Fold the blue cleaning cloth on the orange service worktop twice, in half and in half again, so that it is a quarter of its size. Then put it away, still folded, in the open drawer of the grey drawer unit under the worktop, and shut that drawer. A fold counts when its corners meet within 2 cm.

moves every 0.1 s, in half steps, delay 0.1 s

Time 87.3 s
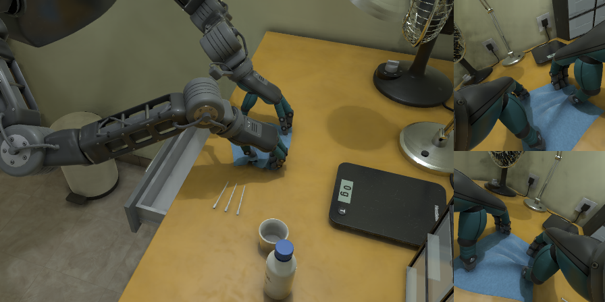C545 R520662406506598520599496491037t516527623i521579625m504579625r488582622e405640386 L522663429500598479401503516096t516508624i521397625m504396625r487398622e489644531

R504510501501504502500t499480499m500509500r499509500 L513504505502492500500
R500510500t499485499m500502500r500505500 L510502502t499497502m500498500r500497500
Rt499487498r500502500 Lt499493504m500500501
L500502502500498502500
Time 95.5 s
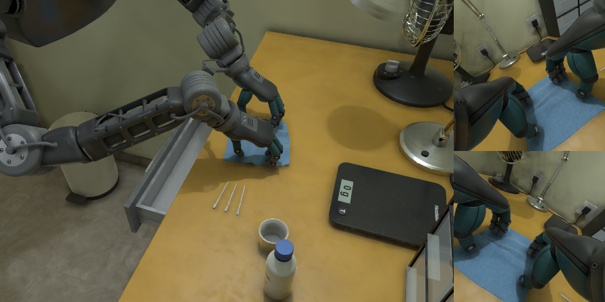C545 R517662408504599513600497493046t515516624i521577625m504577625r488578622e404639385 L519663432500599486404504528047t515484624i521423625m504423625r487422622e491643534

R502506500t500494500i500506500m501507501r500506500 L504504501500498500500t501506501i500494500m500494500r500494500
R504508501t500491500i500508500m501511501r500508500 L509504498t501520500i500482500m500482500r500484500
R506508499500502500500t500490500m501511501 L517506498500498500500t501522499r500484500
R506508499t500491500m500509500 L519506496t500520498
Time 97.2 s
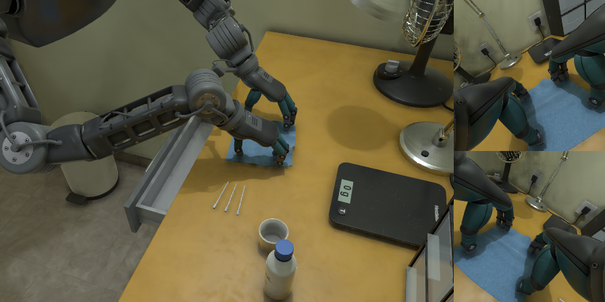C545 R519661407504599512600497492066t514506624i521585625m503588626r488586622e407638386 L524662432499599487403503526081t515499625i521405625m504403626r487405622e491641532

Rt501511500i500494500m501496499r500495500
Rt500501500i500502500m500497499r500503500 L500498500m500501500
Rt500497500i500504500m500499500
R500500500
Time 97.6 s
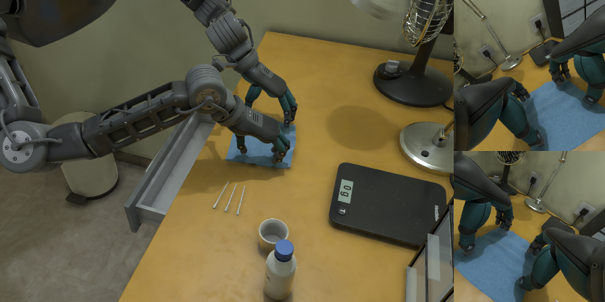C545 R519659407504599512600497492055t515513624i521581625m504585625r488582622e408637386 L524660432499599487403503526082t515501625i521405625m504405626r487405622e492640532

R500498500t500512500i500488500m500488500r500488500 Lt500489500i500513500m500511500r500511500
Rt500512500m500488500r500488500 L500498502500502500500m500512500
R500496502t500512500i500488500m500488500r500488500 L501494502500506500500t500490500i500512500m500512500r500511499
R500492502499498498500t500510500i500488500m500488500r500487500 L501492504500508498500t500491500i500512500m500512500r500511499
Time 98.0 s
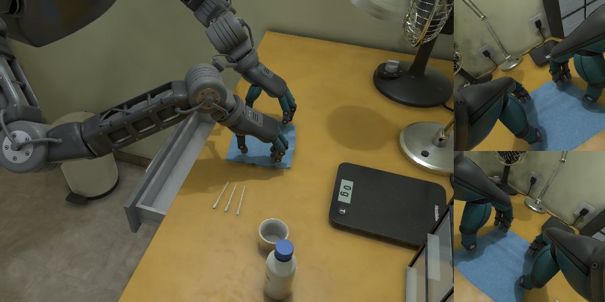C545 R519658407504599512600497492040t515519624i521574625m504575625r488574622e408637386 L524659432499599487404503527061t515492625i521416625m504415626r487415622e492640533

R501490504499496498500t500509500i500490500m500489500r500494500 L501490504500510498500t500491500i500512500m500512500r500512500
R501490504498496500500t500508500i500495500m500495500r500494499 L499490504500510498500t500491500i500512500m500513500r500512500
R501490504t500504500i500497500m500497500r500497499 L501490504500508498500t500490500i500512500m500513500r500512500
R500492502498498500500r500497500 L501494504500506498500t500490500i500505500m500506500r500507500
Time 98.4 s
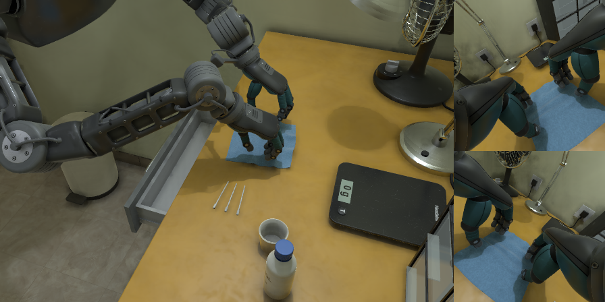C545 R519657408504599512600496494020t515528625i521564625m504564625r487566622e408637385 L524658433500599487406504533039t515483625i521429625m504428626r487427622e493640534

R500496500t501508497i500493498m500496499 Lt500489500i500505500m500505500r500505500
Rt500501500i500499500m500499500 L500500500t500496499i500504499m500503499r500503500
Ri500501500 Lt501487496i500510498m500506498
Lt500496499i500502500m500502500
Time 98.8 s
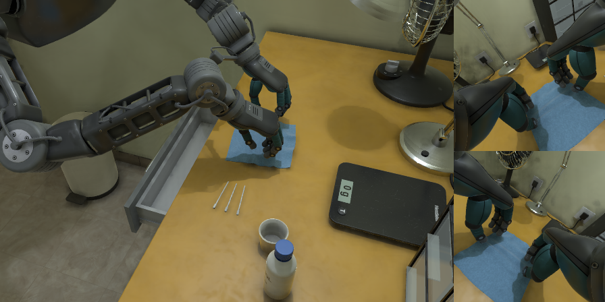C545 R519656408504599511600496495011t516534623i521559625m504561625r487563622e408636385 L524657433500599488407505535020t515472625i521437625m504437626r487436622e493639535

Lt501489497i500504499m500503499
R500504500 L500504500t500502501i500498501m500499501
R500510500 L500510500t499504502i500496501m500498501
R500516500 L502516500
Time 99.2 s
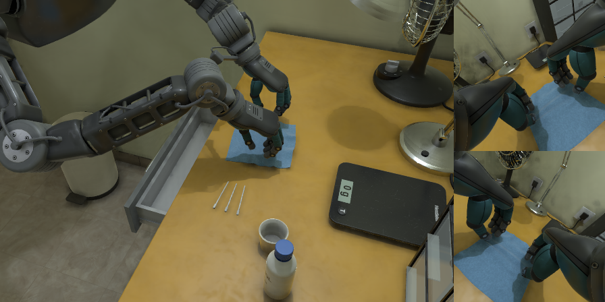C545 R519656408505599511600496495016t515531625i521562625m504562625r487563622e408636385 L524657433500599487406505535007t516463622i521442624m504440625r487437621e493639535

R502522500 L504522499501500502500m500499500
R502524500 L504524499e501500504
R502524500 L502522499
R500518500 L502516500
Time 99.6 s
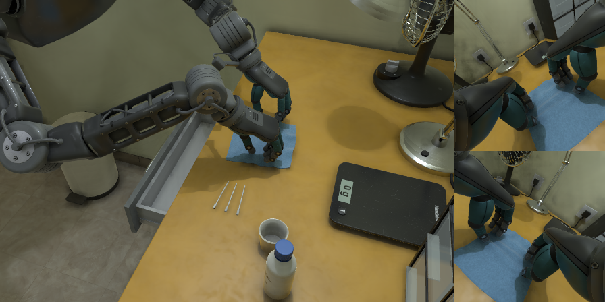C545 R520660408504599511600496495016t515531625i521562625m504562625r488563622e408638386 L525661433499599488406503535016t515469625i521437625m504438625r487437621e493640535

R498512500 L498514500
R499506498 L498508500
hold
R500506500 Lm500499500
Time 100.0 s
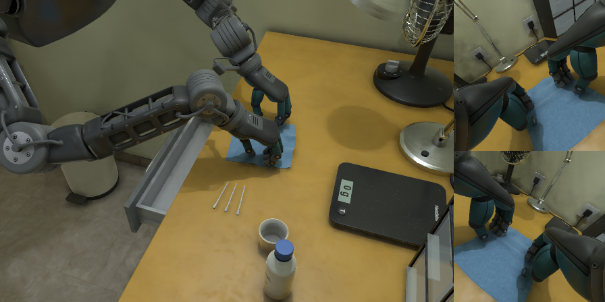C545 R520662408505599511600496495016t515531625i521562625m504562625r487563622e407638386 L525663433499599488406504535016t515469625i521437625m504438625r487437621e493641536

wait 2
R498508500t499495499i500505500m500507500r500505500 L500506502t501506499i500495500m500494500r500495500
Rt499494499m500508500 Lt501507499m500493500
R498508500t499493499m500508500 Lt501507500m500493501
Rt499494500m500505501 Lt500506500i500499500m500495501r500499500
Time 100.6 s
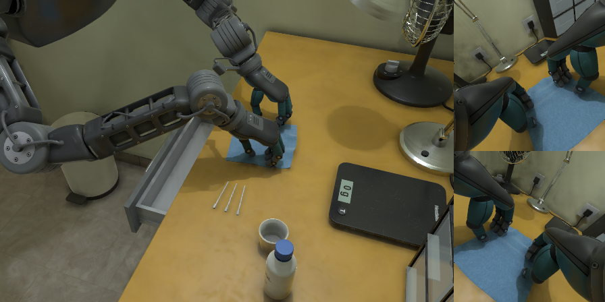C545 R520662408505599511600496495022t515529623i521566625m504566624r487567622e407638386 L525663433499599488406503535022t515471624i521434625m504434625r487433621e493641536

Rt499494501 Lt500504501
Rt500500501i500499500m500502501r500496500 Lt500504501
Rt501508499i500495499m500500501 Lt500499500i500502499m500499500r500506500
Rt501513497i499492498m500498500 L498506501t500494499i500505499m500502500
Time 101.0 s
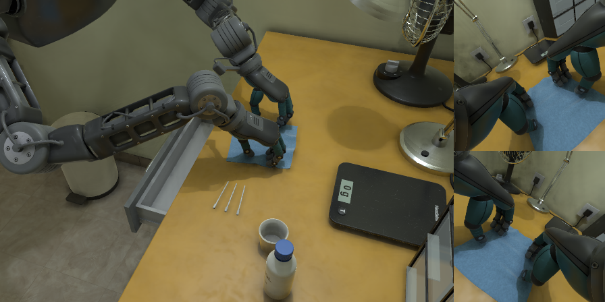C545 R520662408505599511600496495022t515529623i521565625m504568624r488565622e407639386 L525663433499599488406504535027t515474624i521433625m504431625r487433622e493641536

R498508501t501511498r500498500 Lt501489498i500507498m500504499
Rm500498500r500498500 Lt501491498i500505499
R496506501t500501500i500499500m500498500r500498500
R496506501501500502500i500499500m500498500r500498500 Lt500497500i500502500m500502501r500501500
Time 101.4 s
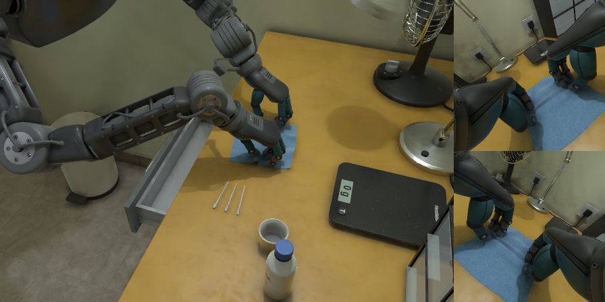C545 R520662408505599511600495495008t516540621i520559623m504565624r488562622e407639386 L525664433499599488406504535012t516465622i521439624m504435624r487438621e493641536

Rr500498500
R498504500 L498502500r500502500
Rt500501501m500499501r500499500 Lt500498500i500502500m500502500r500503500
Lt500498500i500503500
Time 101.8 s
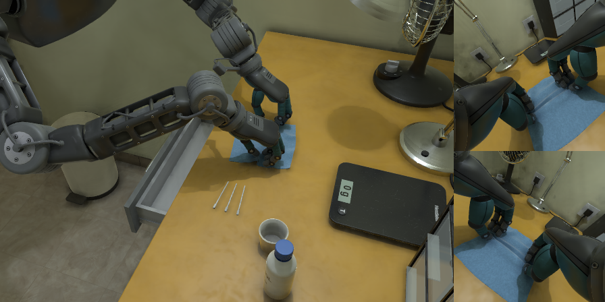C545 R520662408505599511600496495007t516539621i520558623m504563623r488560621e407639386 L525664433499599488406504535009t516463622i521441624m504437624r487439621e493641536

Rt500501500i500499500r500499500 L498502501t500498500m500502500r500502500
Rt500502500i500498501m500499501r500498500 Lt500497499i500502500m500502500r500502500
Ri500498500 Li500502500r500502500
Rm500499501r500498500 Lm500502501r500502500
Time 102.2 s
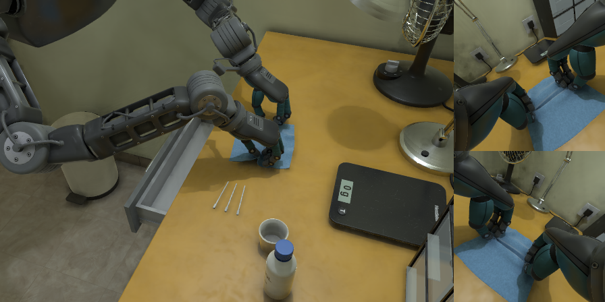C545 R520662408505599511600496495004t516541622i520557624m504561624r488559621e407639386 L525664433499599488406504535003t516460622i521444624m504440624r487442622e493641536

Rt500502499i500498499m500498500r500498500
Ri500498500 Lt500499500m500501500r500501500
Rt500499500i500500501m500500501r500500501 Lt499501501i500499500m500499500r500499500
Rt499492502i501507501m500505501r500506501 Lt499508502i500493501m500495501r500494500
Rt499485503i501512502m500509502r500512500 Lt499515503i500488502m500491502r500491500
Rt499484502i501512501m500510501 Lt499515502i500488501m500490501r500491500
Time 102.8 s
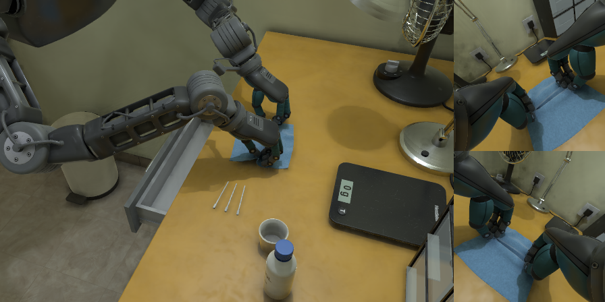C545 R520662408504599511600496495003t516540622i520557624m504560624r488557622e407639386 L525664433499599488406504535004t516461622i521443624m504441624r487442621e493641536

Rt500487502m499509502r500511500 Lt500511501m500490501r500492500
Rt499490501m499507501r500504500 Lt500508501m500493501
Rt499491501 Lt500507501
Rm500505501 Lm499497501
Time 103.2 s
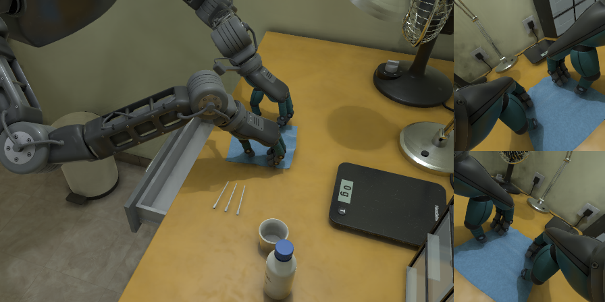C545 R520662408504599511600496495026t515528624i521569625m504568624r488571621e407638386 L525663433499599488406504535028t515473624i521432625m504430625r487431621e493641536

Rt499491501m500505502 Lt500506501
R496506501
R496500501t500501501i500499500m500501501r500495500 L496500501m500499501
R494494501t501507499i499497499m500499500 L493492503
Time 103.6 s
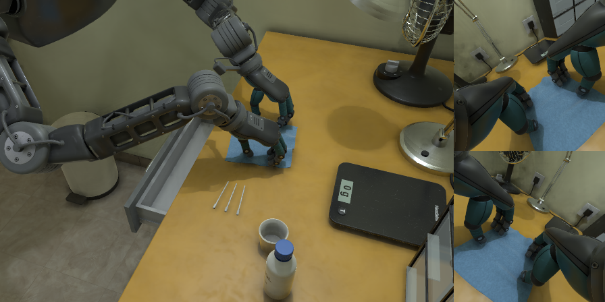C545 R520662408504599511600496495030t515524624i521569625m504570625r488570621e407638386 L525663433499599488406504535031t515476624i521431625m504429625r487431621e493641536

R487482503t501513498i499494499m500497499 L487480503
R478470505t501510498r500497500 L479468503t500499500m500501499
R459468507t499494501i500504501m500500501r500504500 L458468504t500497499m500502499
R438478510m500501501 L434478509t500496499
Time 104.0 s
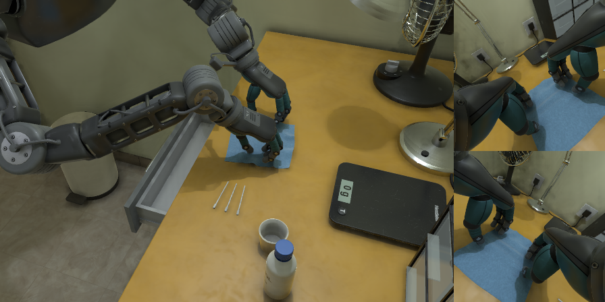C545 R518659409504599511600496494017t516534623i520564624m504568624r488565621e406638385 L523660434499599488406503535035t515480625i521431625m504429626r487431621e493640536

R433488513 L429490512
R446494512 L442496509t500499500
R470496507 L468496505
hold
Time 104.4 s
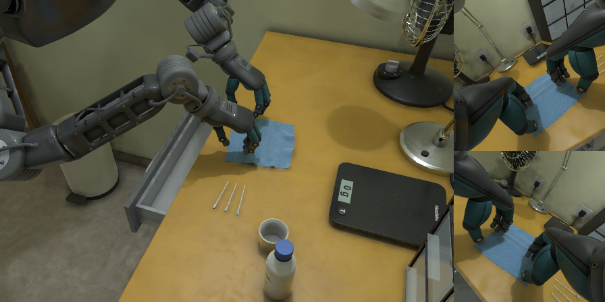C545 R505656411504599511600496494029t515525624i521569625m504569625r488570621e397639382 L510657436499599488406504535030t515476624i521431625m504430625r487431621e491643536

R498500500
hold
hold
R500504500 L500504500
R500510500 L498510501
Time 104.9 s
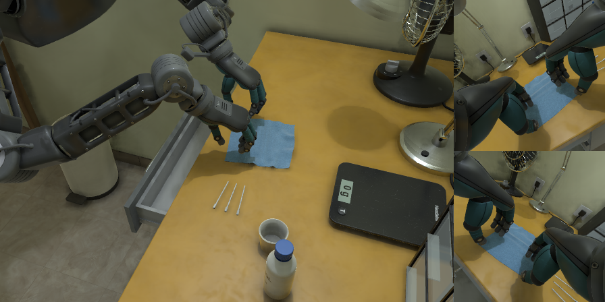C545 R504655411504599511600497494030t514525624i521570625m504569625r488570621e396639381 L509656436499599488406503535030t515476624i521431625m504430625r487431621e491643536

R498520500 L495520503
R498526500 L495528503e499504512
R498528500 L498528501e499504512
R500524500 L500522500
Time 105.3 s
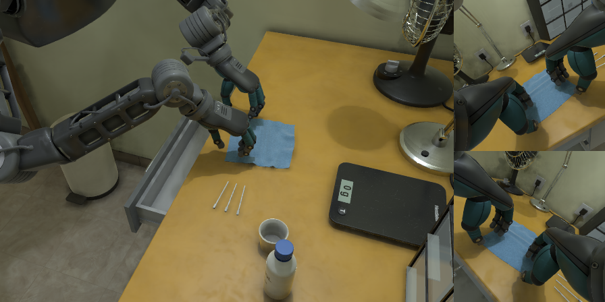C545 R504659411504599511600497494030t514525624i521570625m504569625r488570621e395640381 L508660436499599488406503535030t515476624i521431625m504430625r487431621e490644537

R500518500 L500516500
R500512498 L500512500
L500508500
R498506500
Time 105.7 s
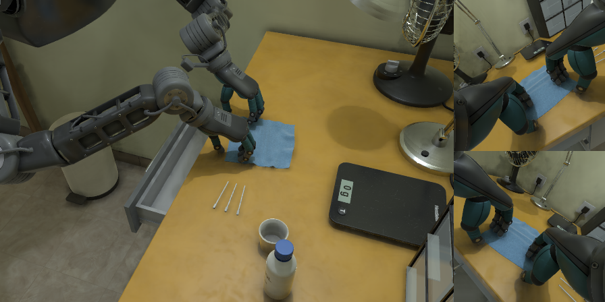C545 R504662411504599511600496495030t515524624i521570625m504568625r488570621e393641382 L508663436499599488406504535030t515476624i521431625m504430625r487431621e490645538

hold
hold
Rt500505500i500495500m500496500r500495500 L498506501t500496500i500504500m500505500r500505500
R498508500
Ri500495500m500496500r500495500 Lt500496500i500504500r500505500
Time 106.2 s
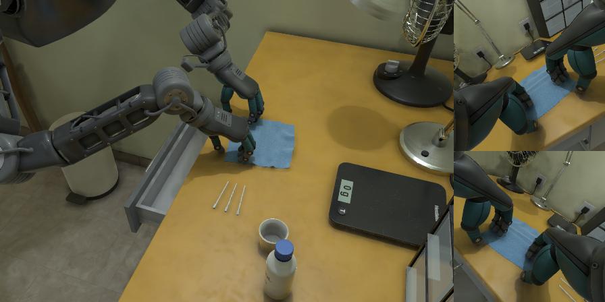C545 R504662411504599511600496495025t515525625i521566625m504566625r488566622e393641382 L508663436499599488406503535026t515475624i521434625m504434625r487434622e489645538

Rt500506500i500495500m500496501r500495500 Lt500495500i500504500m500504500r500505500
Ri500495500m500496501r500495500 Li500504500m500504500r500505500
Rt500506500i500495500m500496500r500495500 Lt500494500i500504500m500504500r500505500
Rt500506500i500495500m500495500r500495500 Lt500493499i500504500m500504500r500505500
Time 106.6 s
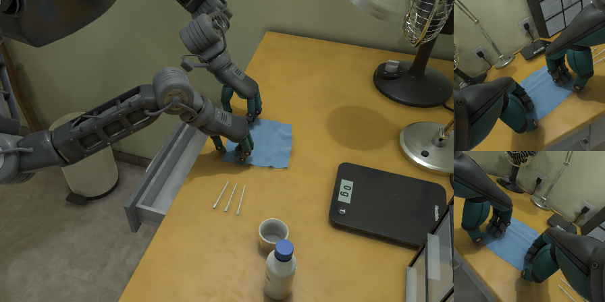C545 R504662410504599511600496494017t515529625i521561625m504561625r488561622e393641382 L508663436499599488406503535020t515474625i521438625m504438625r487439622e490645538

R498508501t500506499i500495500m500496500r500495500 Li500504500m500504500r500505500
Rt500507499i500494500m500496500r500495500 Lt501493499i500504500m500504500r500505500
Rt500508499i500494500m500496500r500495500 Li500505500m500504500r500505500
Ri500494500m500496501r500495500 L500504502t500497500i500505500m500504501r500505500
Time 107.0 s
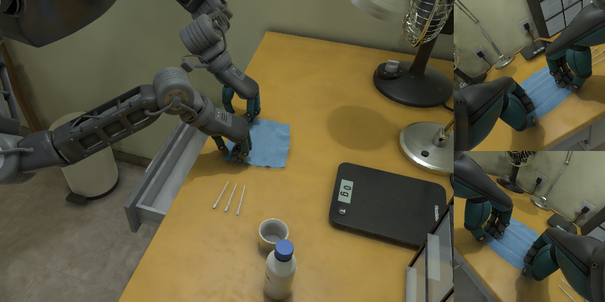C545 R504662411504599511600496495005t515535624i521555626m504555624r488555622e394641382 L508663436499599488406504535008t515467624i521443625m504444624r487446622e489645538

Rt500505500i500494499m500497501r500495500 Lt500497501i500505500m500503501r500505500
Rt500505500i500494499m500497501r500495500 Lt500497501i500505500m500503501r500505500
R496506501t500506500m500496501r500496500 Lt500495500i500505499m500504500
Rt500504500 Lt500494500i500505499m500504501
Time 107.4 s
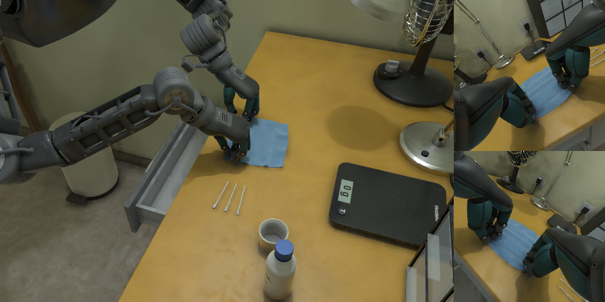C545 R504662411505599511600496495000t515537626i521550625m504550625r488548622e394641382 L508663436499599488406504535000t515464625i521449626m504449625r487452622e490645538

Rt500506498i500498499m500500499 Lt500493500i500504499m500504501
Rt501512496i499495498m500499498 Lt500492499m500504500
Rt501516494i499492497m500497498 Lt500492498m500502499
Lt501487495i499507497m500503498
Rt501515495 Lt501483494i498509497m500504498
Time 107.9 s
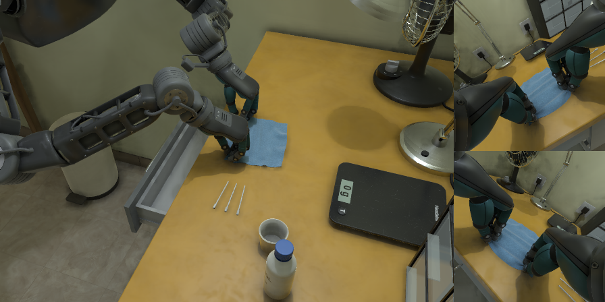C545 R504662411505599511600496495000t515538625i521550625m504551625r488547622e393641382 L508663436499599488406504535000t515462626i522450626m504452626r487453622e490645538

hold
R498506500 L498504501i499508497
R498504500
R499498498 L500498502
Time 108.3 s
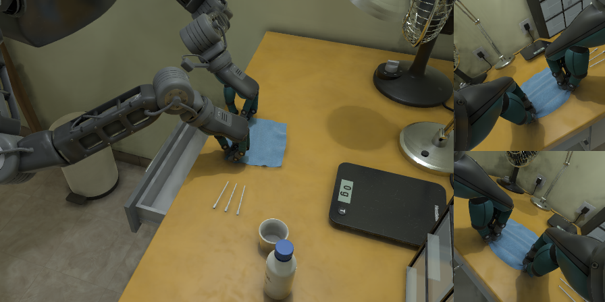C545 R504662411505599511600496495000t515538625i521550625m504550625r488547622e394641382 L508663436499599488406504535000t515461625i521450626m503452625r487453622e490645538

R502492499 L501490502
R507480497 L508480500
R515470497500500502500 L515470497
R522464495501500504500 L522464495501502504500
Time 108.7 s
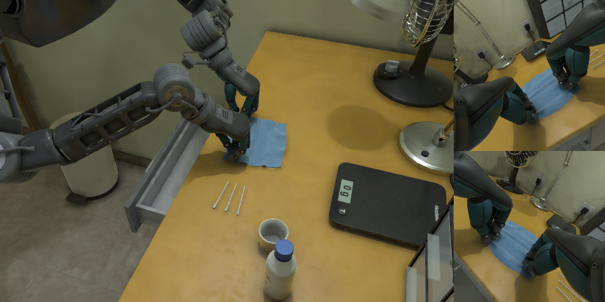C545 R505659410504599511600497494000t514543624i521549625m504549625r488547622e395641382 L509661436499599488406503535000t515461625i522450626m503452625r487453622e490644538

R526464496501500506500 L524464493503502507500
R532468493500500508500 L530466493504500509500
R536472494500500510500t502507498i499496498m500499499r500504500 L535472492504500509500
R537480492500500510500 L539478493504500509500
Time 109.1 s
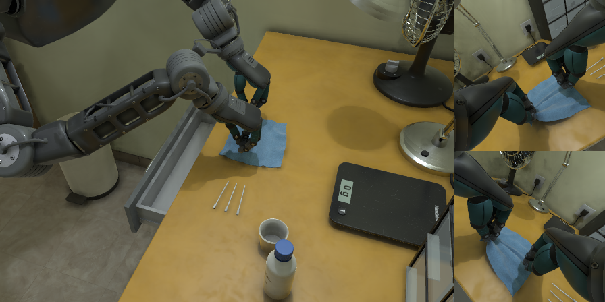C545 R510653409499599512600502494000t513543624i521550625m504549625r488547622e403637383 L514653435494599490407498536000t515461625i522450625m503452625r487453622e492640534

R535486492500500508500t502508497 L537486492502500509500
R528494494501500506500t503509497i499494498m501498499 L528492494501500506500
R519496496501500506500t503510497 L517498496501500504500
R509500498 L509500498
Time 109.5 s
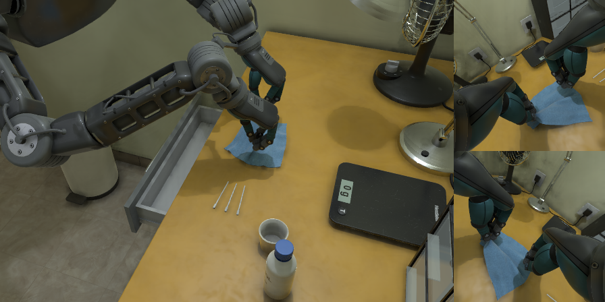C545 R517650408493599512600508495000t514544624i521551626m504550625r488551622e412632385 L521651433489599492407492536000t515461625i522450625m503452625r487453622e494637531

Rt502508497
Rt502507498i500494498 L500500500
R500500500
hold
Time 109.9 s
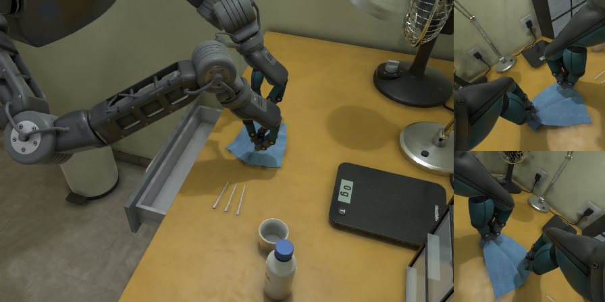C545 R517650408492599512599509495000t514544624i521551626m504550625r488551622e414631386 L521651433488599492407492536000t515461625i522450625m503452625r487453622e494636530

Rt502506498i499495498m500498499
hold
R498500501t502503499i499498499m500501500r500502500 L496502501
R494502501500500498500t502493500i500507500m500508500r500508500 L491504502500500498500
R487504501501500496500t501484501i500514501m500515501r500512500 L481506504499500496500
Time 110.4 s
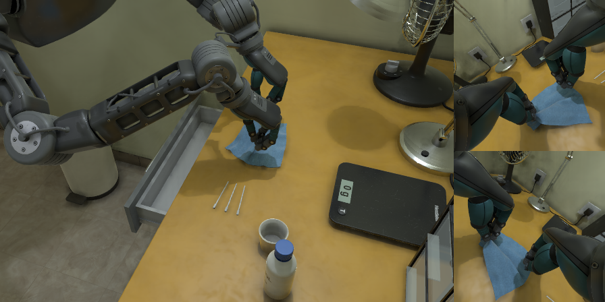C545 R517650408492599512599509495000t514543624i521552626m504551625r488552622e414632386 L521651433488599492407492536000t515461625i522450625m503452625r487453622e494636530

R481506504499500494500t501482501i500515501m500512500r500515500 L472510506497500493500
R476508505499500494500t500487500i500512500m500511500r500511500 L465516508496500491500
R474508506499500494500i500506499r500507500 L461524509496500489500e493518523
R474508506499500494500 L463528508496500489500
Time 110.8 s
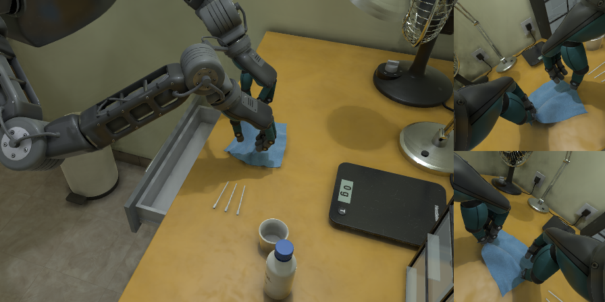C545 R513651408496599512600505494026t515526625i521567626m504567625r488568622e409634384 L515653435494599490407498536000t515461625i522450625m503452625r487453622e493639533

R474506506500500492500 L468530507498500491500
R474508504500500492500e464508487 L474530506
R474508504499500494500 L478526505499500498500
R480506506499500494500 L485520503
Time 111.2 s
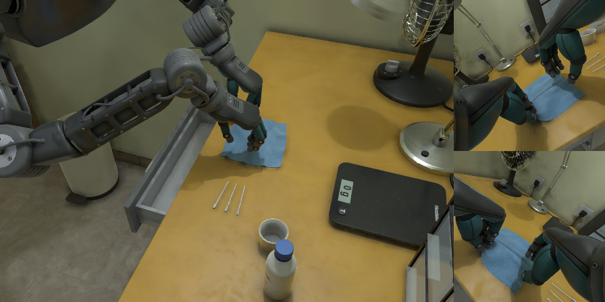C545 R508653410502599511600498494029t515525624i521569626m504569625r488569622e400637381 L509660436499599488407503536000t515461625i522450625m503452625r487453622e490644537

R486504505 L489514502
R493502503
L498502500
hold
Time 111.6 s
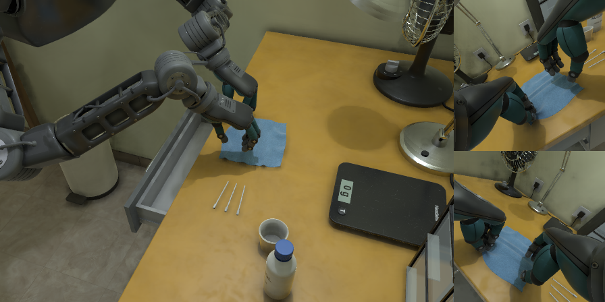C545 R506653410504599511600497494029t515525624i521569626m504569625r488569622e398638381 L507662436499599488407504536000t515461625i522450625m503452625r487453622e490645538

hold
R494508501
R489518502
R485528503
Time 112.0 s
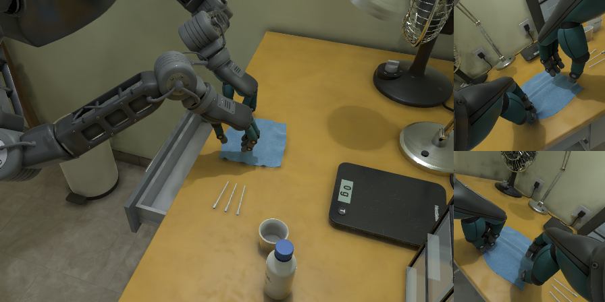C545 R505654410504599511600497494029t515525624i521569626m504569625r488570622e397638381 L507662436499599488407504536000t515461625i522450625m503452625r487453622e490645538

R483534504
R487534503
R494528501
R498520500
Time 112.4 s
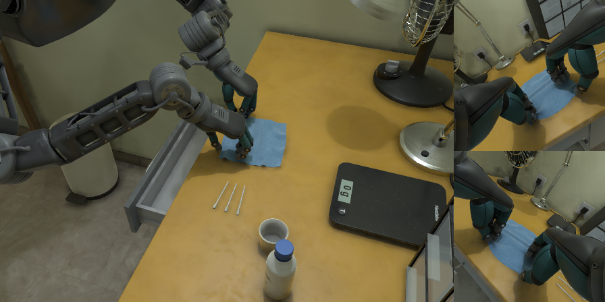C545 R502661411504599511600497494029t515525624i521569626m504569625r488570622e393640381 L507662436499599488407504536000t515461625i522450625m503452625r487453622e490645538

R500512500
R500508500
Rm500501501
hold
Rm499502501
R498508500t500505500i500494500m499496501r500495500
R498510500m500496500
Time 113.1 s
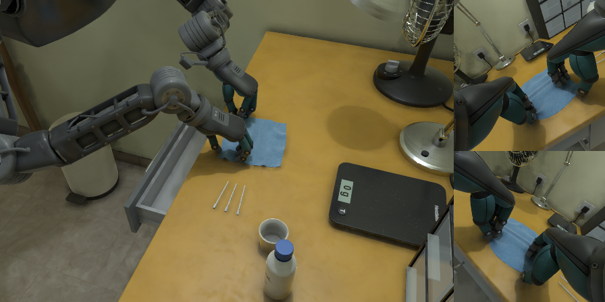C545 R502662411504599511600497494030t515524624i521569626m504568625r488569622e392641381 L507662436499599488407504536000t515461625i522450625m503452625r487453622e490645538

Rt500506500i500494500m500495500r500495500
Rt500505500i500494500m500495500r500495500
Rt500506500i500494500r500495500
Rt500506500i500494500m500496501r500495500
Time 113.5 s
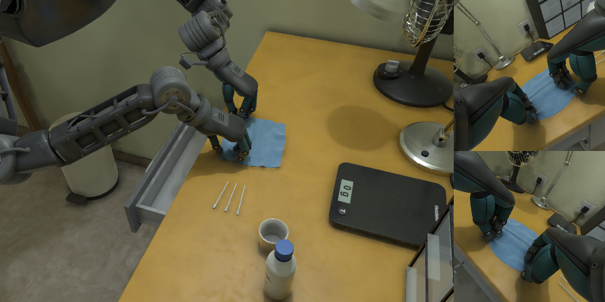C545 R502662411504599511600497494020t515527625i521562626m504562625r488563622e392641381 L507662436499599488407504536000t515461625i522450625m503452625r487453622e490645538

Rt499507499i500494499m500496500r500495500
Rt499509499i500494500m500495500r500495500
Rt499509499i500494500m500495500r500495500
Ri500495500m500496501r500494500
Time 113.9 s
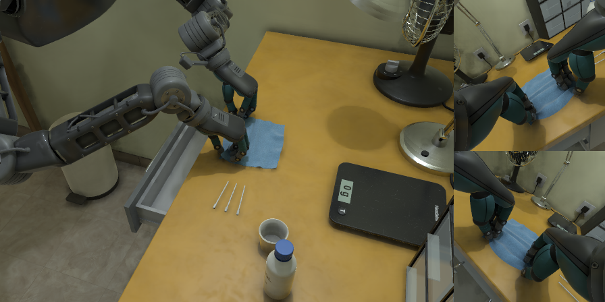C545 R502662411504599511600497494007t515532625i521554626m504555625r488556622e392641381 L507662436499599488407504536000t515461625i522450625m503452625r487453622e490645538

Rt500507499i500494498m500496500r500494500
R498508501t500507500m500496501r500494500
R498508501m500496501r500495500
Rt500508499m500496500
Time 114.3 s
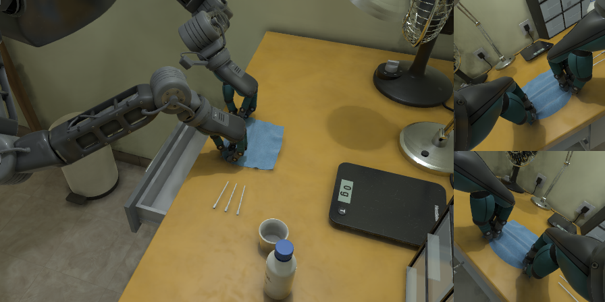C545 R502662411504599511600496494000t515536625i521550625m504551625r487550622e392641381 L507662436499599488407504536000t515461625i522450625m503452625r487453622e490645538

Rt501508497m500499499
Rt501513496i499494498m500498499
Rt501516494i499492497
Rm500497499
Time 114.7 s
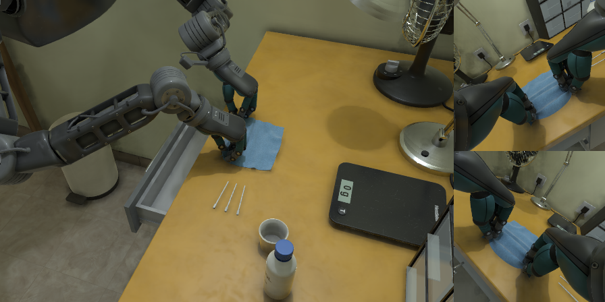C545 R502662411504599511600496494000t515537625i521550625m504549625r487546622e392641381 L507662436499599488407504536000t515461625i522450625m503452625r487453622e490645538

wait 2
R498506500 L500500500500502500500
R498504500500502500500 L500500500500504500500
R498498500500506500500 L502496500500506500500
R500490500502508500500 L504490499500506500500
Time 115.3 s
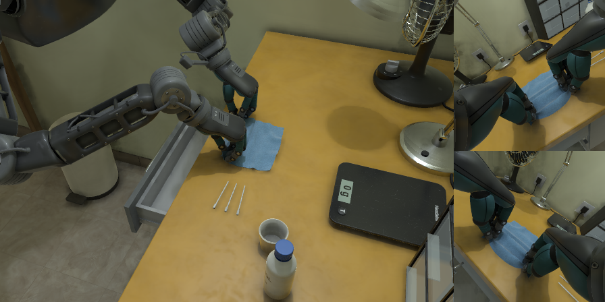C545 R502662411505599511600496493000t515538625i522550625m503549625r488546622e392641381 L507662436499599488407504538000t515461625i522450625m503452625r487453622e490645538

R506480499501506502500 L511482498500504500500
R513470497t501512497i499494498m501498499 L515476495501504502500
R520466494499502504500t501509498i499496499m501499500 L520470494501502504500
R524466493501500506500 L525470491503500507500
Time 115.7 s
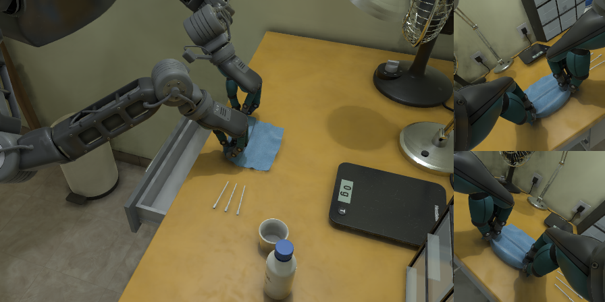C545 R504658410504599511599497490000t515538625i522550626m504549625r488546622e395640382 L510658436498599489409503541000t515461625i522450625m503452625r487453622e491643538

R529470492500500508500i499495498 L531472491504500509500
R531474489500500510500 L535474490504500509500
R533482491502500511500 L537480490504500509500
R532488493502500509500t501510497m500498499 L535488490504500509500
